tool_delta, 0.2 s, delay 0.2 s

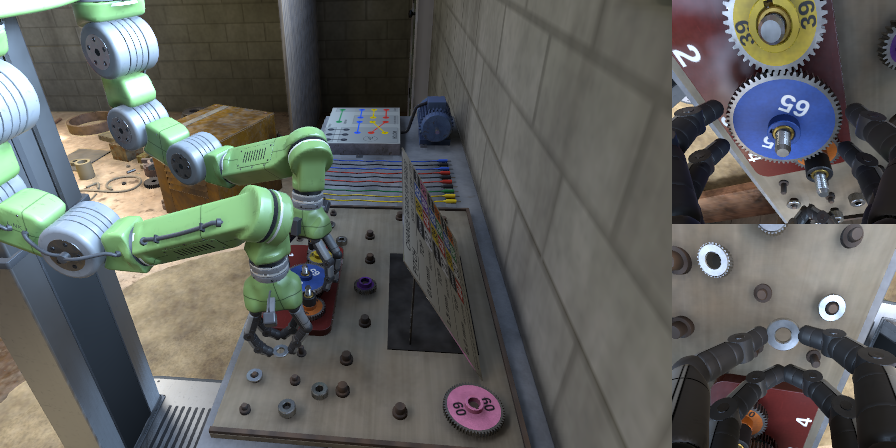R -118 589 573, 0 100 0, -99 0 -10, 22, tips 19 -19 146, 18 19 146, -18 5 145, -18 -5 145. L -83 583 752, -8 98 -16, 90 0 -45, 99, tips 19 57 147, 18 -57 147, -18 -56 147, -18 57 147. Base. Camera 656, -2 53 85, 100 4 0

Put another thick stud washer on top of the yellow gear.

R413502463499500517485t500516493i500479491m500480489r500521489 L510494445499501496468t500484500i500518500m500518500r500483500 B500500500
